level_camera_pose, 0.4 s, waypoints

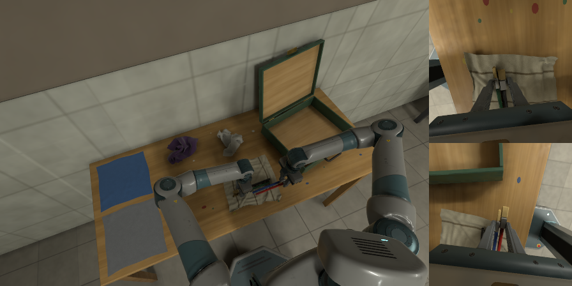R 314 1106 463, 0 100 0, 36 0 -93, 29. L 91 1147 433, -1 100 -1, -36 1 93, 41. Base. Camera 1168, -3 84 54, 100 4 0
R579776366500600500536500407029 L523787358499600499464501593041 B500500500

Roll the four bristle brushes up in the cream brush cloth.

R574777364500600500535500406023 L521776356500600499458501591041
